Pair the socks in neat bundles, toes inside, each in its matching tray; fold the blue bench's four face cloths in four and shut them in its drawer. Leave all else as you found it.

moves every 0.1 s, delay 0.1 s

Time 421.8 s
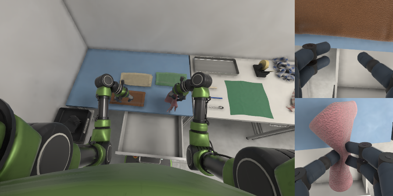C563 R544677342500600506599500490005t500487644i512510645m488507646e555649253 L460691346500600505599500489040t500529645i512472647m488472646e444650258 E506563

hold
hold
hold
hold
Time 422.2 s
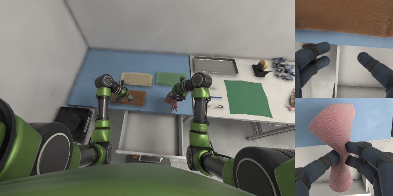C563 R544677343500600507599500490005t500487644i512510645m488507646e555650257 L460691347500600505599500489040t500529645i512472647m488472646e444650261 E506563

hold
hold
hold
hold
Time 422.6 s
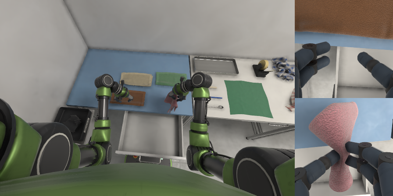C563 R544677343500600507599500490005t500487644i512510645m488507646e555650255 L460691346500600505599500489040t500529645i512472647m488472646e444650260 E506563

hold
hold
hold
hold
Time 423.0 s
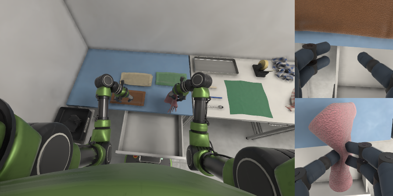C563 R544677343500600507599500490005t500487644i512510645m488507646e555650256 L460691347500600505599500489040t500529645i512472647m488472646e444650260 E506563

R500499499 L500499499
hold
hold
R495499496501500500500
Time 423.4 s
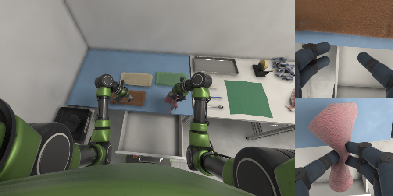C563 R544677343500600507599500490005t500487644i512510645m488507646e555650256 L460691347500600505599500489040t500529645i512472647m488472646e444650260 E506563

R488500490502500500500
R478500482504500500500
R470500475506500499500
R464500469508500499500
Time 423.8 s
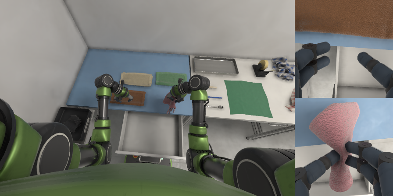C563 R540677340501600509599500490005t500487644i512510645m488507646e554650252 L460691347500600505599500489040t500529645i512472647m488472646e444650260 E506563

R461501465509500499500
R459502464509500500500
R459503463509500500500
R460504463509500500500
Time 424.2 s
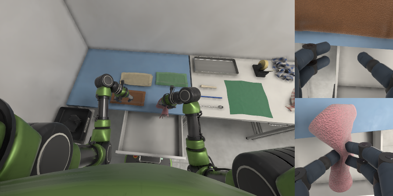C563 R527677330502598519599500490004t500487644i512510645m488507646e555651238 L460691347500600505599500489040t500529645i512472647m488472646e444650261 E506563

R462504463509500500500
R463505464507500500500
R465507464
R465511464501500500500
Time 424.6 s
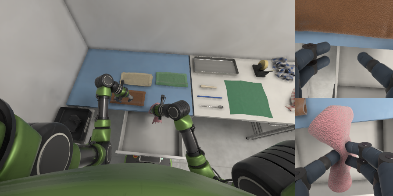C563 R514679318503596528599500490004t500487644i512510645m488507646e560649225 L460691347500600505599500489040t500529645i512472647m488472646e444650261 E506563

R464517464498500501500
R464523464496500501500
R465529464495500501500
R468533465494500501500
